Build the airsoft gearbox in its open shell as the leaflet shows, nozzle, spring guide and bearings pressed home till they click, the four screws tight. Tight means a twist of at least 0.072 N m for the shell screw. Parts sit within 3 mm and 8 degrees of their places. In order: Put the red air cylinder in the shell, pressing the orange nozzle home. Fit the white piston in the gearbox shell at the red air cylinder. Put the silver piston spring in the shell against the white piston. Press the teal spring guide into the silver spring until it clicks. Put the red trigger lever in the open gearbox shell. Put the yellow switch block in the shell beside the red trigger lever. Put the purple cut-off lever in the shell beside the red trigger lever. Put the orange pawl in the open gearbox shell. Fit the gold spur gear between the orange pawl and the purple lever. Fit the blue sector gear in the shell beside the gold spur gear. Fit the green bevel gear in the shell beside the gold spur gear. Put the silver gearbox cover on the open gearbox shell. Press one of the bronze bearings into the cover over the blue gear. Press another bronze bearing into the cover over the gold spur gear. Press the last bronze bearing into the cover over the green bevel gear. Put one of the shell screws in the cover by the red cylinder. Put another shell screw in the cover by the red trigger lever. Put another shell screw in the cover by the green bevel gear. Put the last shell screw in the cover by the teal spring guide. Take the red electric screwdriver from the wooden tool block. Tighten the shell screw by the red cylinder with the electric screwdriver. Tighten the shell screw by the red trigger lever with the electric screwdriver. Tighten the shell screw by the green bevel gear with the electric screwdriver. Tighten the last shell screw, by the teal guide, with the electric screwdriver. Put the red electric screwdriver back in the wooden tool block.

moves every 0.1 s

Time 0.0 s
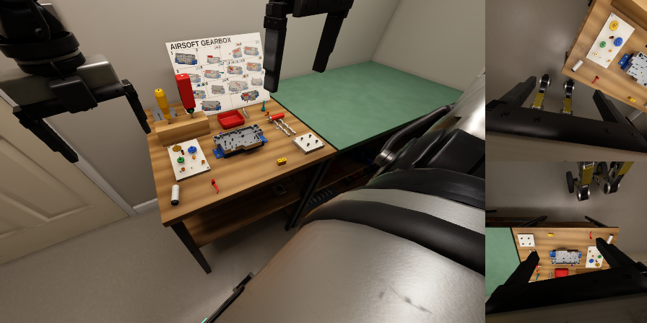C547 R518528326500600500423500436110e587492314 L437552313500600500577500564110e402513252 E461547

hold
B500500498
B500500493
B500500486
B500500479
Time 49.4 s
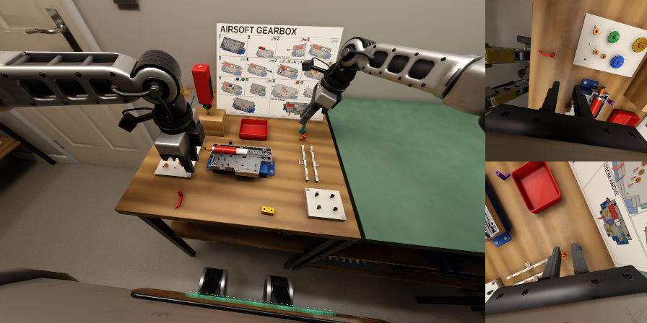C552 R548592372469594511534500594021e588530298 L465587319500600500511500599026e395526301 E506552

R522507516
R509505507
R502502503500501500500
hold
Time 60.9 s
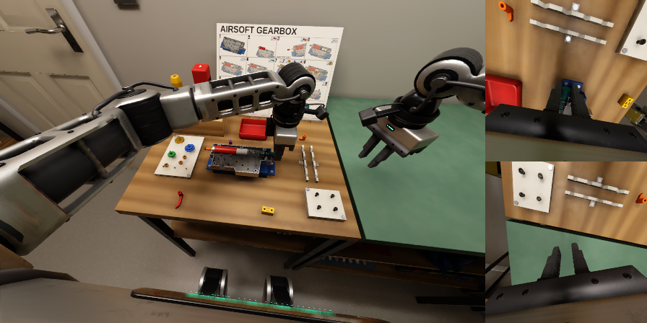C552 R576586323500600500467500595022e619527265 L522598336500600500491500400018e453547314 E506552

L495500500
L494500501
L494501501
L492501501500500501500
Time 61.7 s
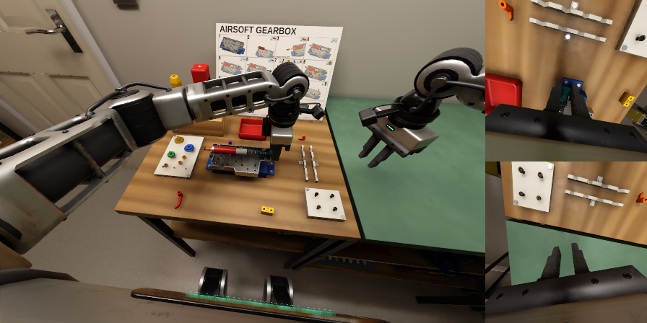C552 R576587323500600500468500595022e619527265 L520598336503600500489501401018e450547314 E506552

hold
hold
L494501501
L497500501
L499500500
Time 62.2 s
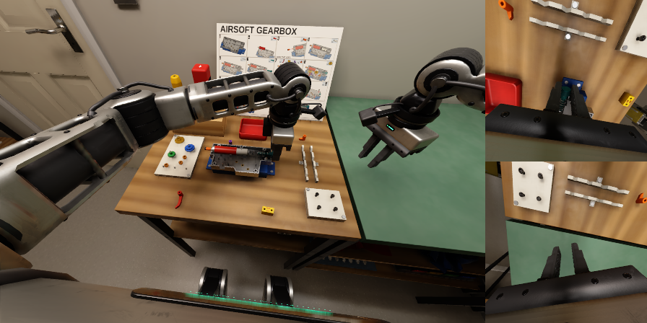C552 R576587323500600500468500595022e619527265 L521598336501600500490500401018e451547314 E506552

L501500500
L502500500
hold
hold
R501500499
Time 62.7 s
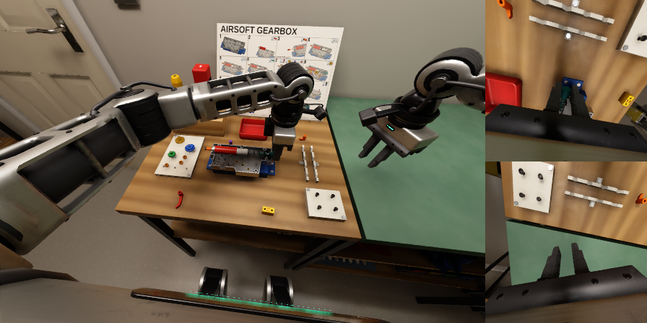C552 R576586323500600500467500595022e619527265 L521598336500600500490500400018e453547314 E506552

R500500500
L502500500
hold
hold
L501500500
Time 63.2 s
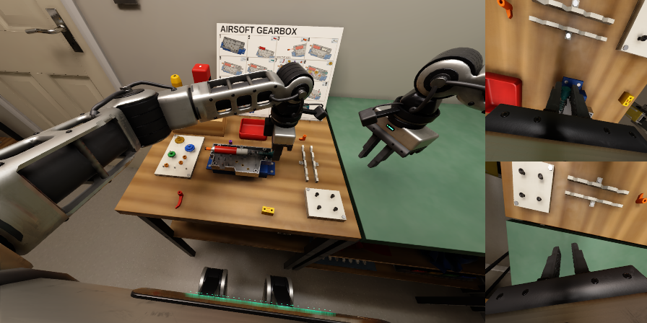C552 R576586323500600500468500595022e619527266 L521598336499600500490500400018e453547314 E506552

L501500500500500499510
hold
L500500500500500500500
hold
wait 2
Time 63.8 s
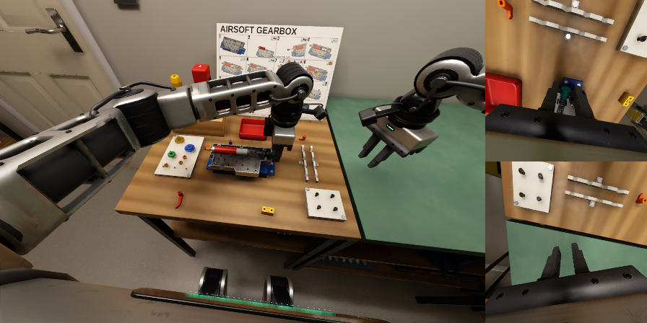C552 R576586323500600500467500595022e619527266 L521598336500600500490500400028e452547314 E506552

L500491500
L497483499500500500496
L482479493500503500500
L465481486500506500500
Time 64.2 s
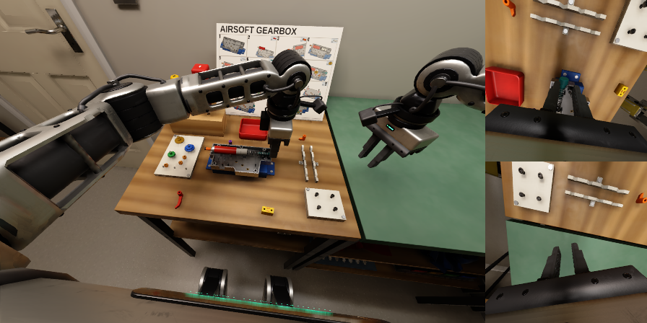C552 R576587323500600500467500595022e619527265 L516591334500600500487500401024e449545315 E506552

L451488481500507500500
L445496478500508500500
L443502476499509501500
L442503476499509501500
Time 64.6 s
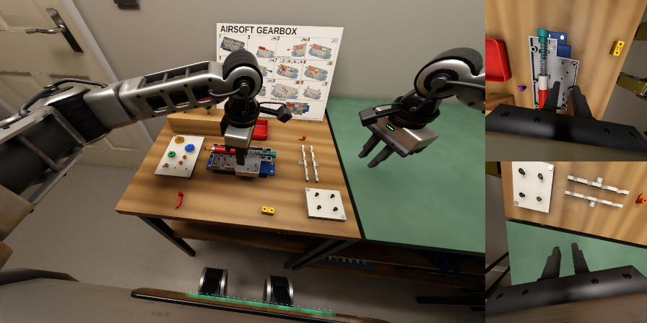C552 R576586323500600500467500595022e619527265 L493589325500600501475501403024e426546314 E506552

L442503477499509500500
L442504476499509500500
L442505476499509501500
L443508477499509501500
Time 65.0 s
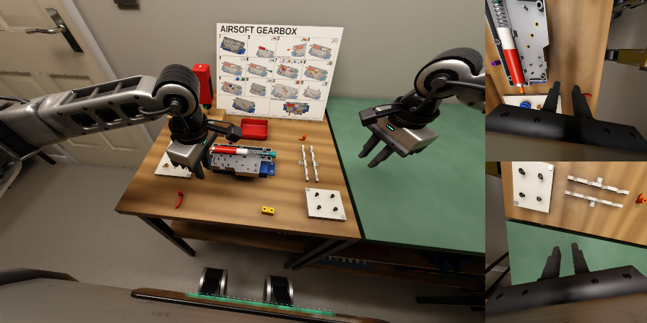C552 R576586323500600500467500595022e619527265 L469591315500600500463500407024e401546303 E506552

L449515479500508500500
L457523482500507500500
L474525489
L490522496499502501500
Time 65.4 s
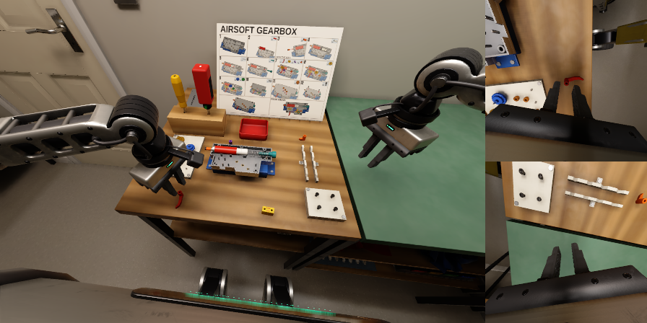C552 R576586323500600500468500595022e619527266 L454600309501600500456501410024e385545288 E506552

L498513499
hold
hold
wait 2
L500503500
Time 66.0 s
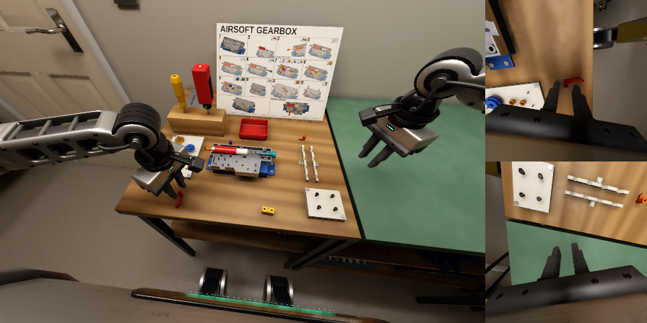C552 R576586323500600500468500595022e619527265 L454602309500600500455500411024e385547287 E506552

L500507500
L500509500
L500509501
hold
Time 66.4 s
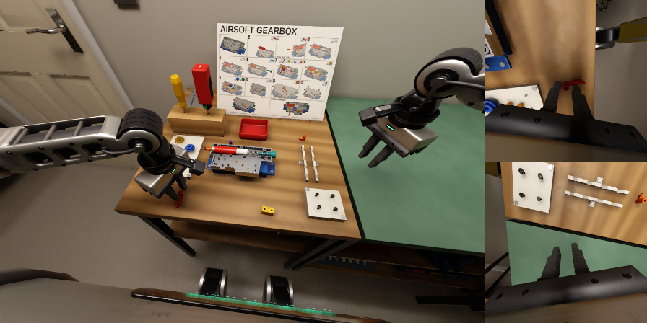C552 R576586323500600500467500595022e619527266 L454605309500600500455500411024e385548287 E506552

L500502500
hold
L500500500500500500483
hold
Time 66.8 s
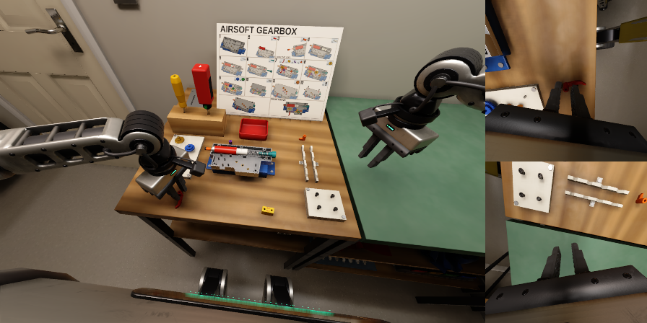C552 R576586323500600500467500595022e619527266 L454606309500600500455500411010e385548287 E506552

hold
hold
hold
hold
L500490500
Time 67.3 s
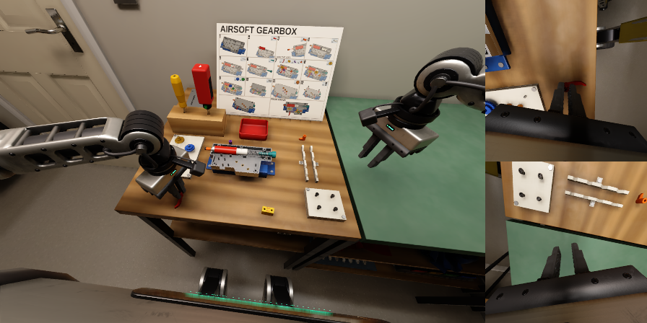C552 R576586323500600500467500595022e619527265 L454606309500600500455500411010e385548287 E506552

L502477501e500489505
L509463506500502500500e507485514
L519456513500503500500
L535465523500506500500
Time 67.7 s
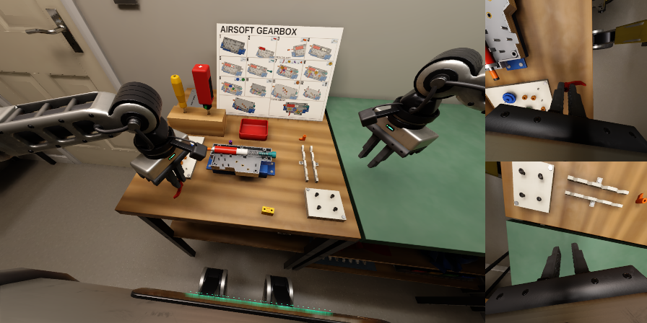C552 R576587323500600500468500595022e619527266 L458592312500600500453500412010e388543293 E506552

L547481532500508500500
L553495535500508500500
L549503533500507500500
L533512522500505500500
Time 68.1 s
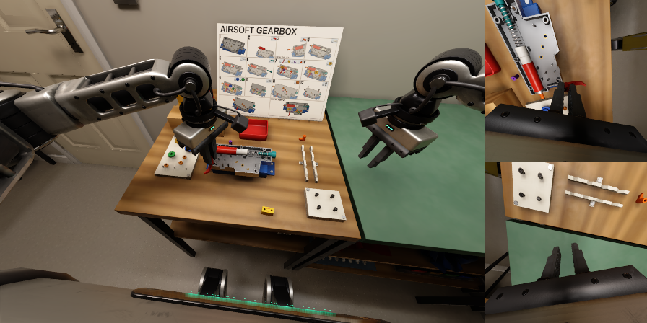C552 R576587323500600500468500595022e619527265 L478587325500600499444499417010e409544308 E506552

L515517511500503500500
L504514503
hold
hold
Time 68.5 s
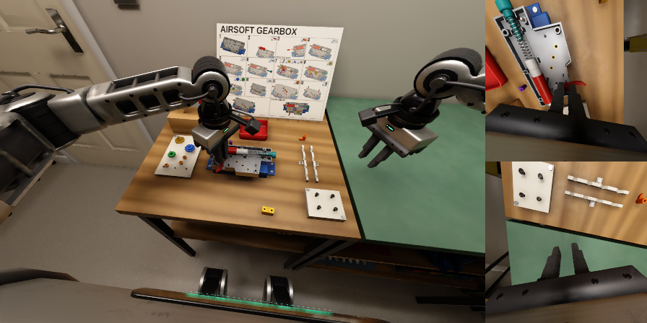C552 R576587323500600500467500595022e619527266 L482592328499600499441499419010e413546309 E506552

hold
hold
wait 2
L500502501501497500500
L500503501501495500500
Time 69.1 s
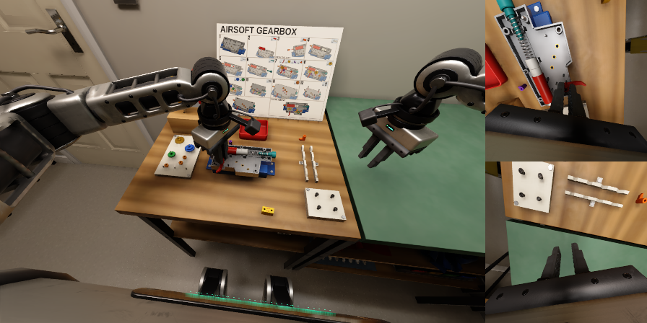C552 R576587323500600500467500595022e619527266 L482593328500600500444500417010e413546309 E506552

L500503500
L500503500
L500504500
L500504500
